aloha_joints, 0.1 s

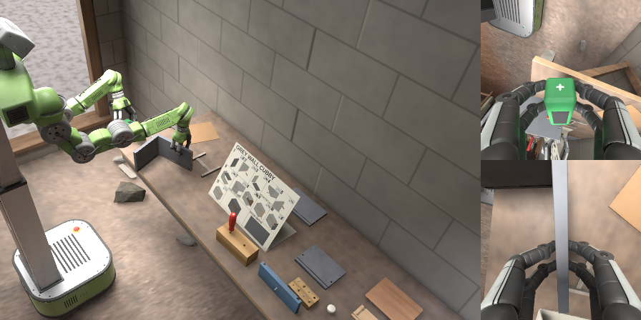R joints 8 29 53 18 52 -127 21, 627 -250 901, -3 11 -99, 96 28 1, 8, tips 18 -10 145, 18 13 146, -18 13 146, -18 -10 146. L joints 1 1 49 63 90 -145 -92, 528 84 894, -1 -49 -87, 95 28 -17, 35, tips 19 24 146, 18 -27 145, -18 -26 145, -18 25 145. Torso joints 687. Base. Camera -293 -1588 2340, 53 52 -67, 75 -65 8
[0.020, 0.025, 0.850, 1.106, 1.567, -2.537, -1.606, 0.27, 0.019, 0.024, 0.146, 0.018, -0.027, 0.145, -0.018, -0.026, 0.145, -0.018, 0.025, 0.145, 0.148, 0.503, 0.923, 0.307, 0.903, -2.222, 0.375, 0.06, 0.018, -0.010, 0.145, 0.018, 0.013, 0.146, -0.018, 0.013, 0.146, -0.018, -0.010, 0.146, 0.687, 0.000, 0.000, 0.000]

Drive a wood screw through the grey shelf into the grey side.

[0.001, 0.031, 0.834, 1.121, 1.550, -2.503, -1.617, 0.16, 0.018, -0.014, 0.125, 0.018, 0.023, 0.116, -0.017, 0.024, 0.115, -0.018, -0.024, 0.115, 0.135, 0.498, 0.906, 0.307, 0.901, -2.204, 0.373, 0.00, 0.018, 0.023, 0.123, 0.018, -0.034, 0.110, -0.018, -0.034, 0.109, -0.018, 0.036, 0.108, 0.687, 0.000, 0.000, 0.000]
